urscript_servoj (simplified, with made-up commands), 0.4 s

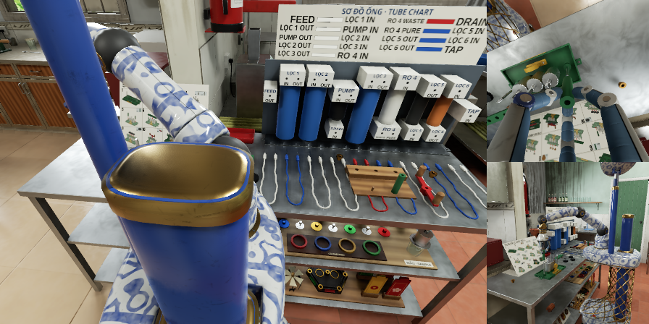R joints -62 52 -15 54 12 74 10, 405 504 216, 1 1 -100, 77 64 1, 17, tips 0 -18 146, 15 7 146, -13 6 146. Torso joints 582. Base. Camera -346 -79 649, 80 8 -59, 10 -99 0
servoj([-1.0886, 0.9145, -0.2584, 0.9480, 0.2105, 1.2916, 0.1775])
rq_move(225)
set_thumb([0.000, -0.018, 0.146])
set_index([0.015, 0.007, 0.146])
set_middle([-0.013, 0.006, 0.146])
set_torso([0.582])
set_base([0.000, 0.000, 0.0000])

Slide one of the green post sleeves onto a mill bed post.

servoj([-1.0753, 0.9334, -0.2473, 0.9539, 0.2206, 1.2746, 0.1667])
rq_move(252)
set_thumb([0.001, -0.008, 0.142])
set_index([0.000, -0.002, 0.138])
set_middle([-0.002, 0.000, 0.140])
